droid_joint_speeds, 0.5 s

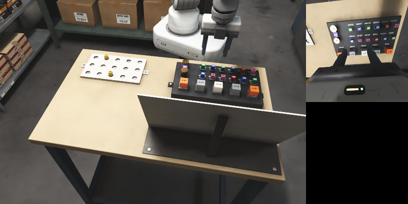R joints -42 4 122 -1 54 20, 351 258 180, 1 0 -100, -38 93 -1, 60. Torso joints 483. Base. Camera 1002 433 679, -54 -36 -76, -53 85 -2

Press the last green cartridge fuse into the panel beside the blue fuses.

[0.00, 0.00, -0.01, 0.00, 0.01, 0.00, 0.46, 0.000, 0.000, 0.000, 0.000]
